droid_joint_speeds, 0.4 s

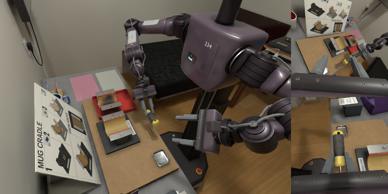R joints 68 52 -86 123 -43 0 -116, 370 20 146, 1 72 -70, 100 -1 0, 25. L joints 108 108 -93 131 -54 34 -74, 405 260 322, 40 -71 -57, -54 -69 49, 60. Torso joints 782. Base. Camera 666 485 735, -37 -64 -67, -90 44 8

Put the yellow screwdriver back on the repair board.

[-0.20, -0.20, -0.18, -0.28, 0.11, -0.19, -0.27, 1.00, 0.00, 0.01, 0.02, 0.00, -0.01, -0.01, -0.04, 0.46, 0.000, 0.000, 0.000, 0.000]
